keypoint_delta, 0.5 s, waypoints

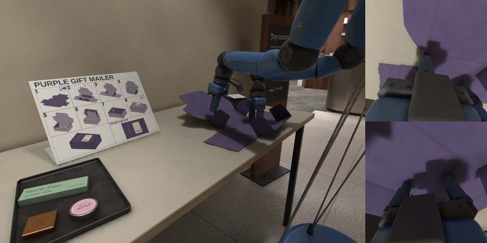R 336 320 954, 0 100 0, -1 0 100, 89. L 132 244 928, -21 96 18, 65 0 76, 0. Base. Camera 335, -1 31 95, 100 3 0

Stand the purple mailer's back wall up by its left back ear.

R501513500500500495500500504 L548495459506502500500502493 B500500500
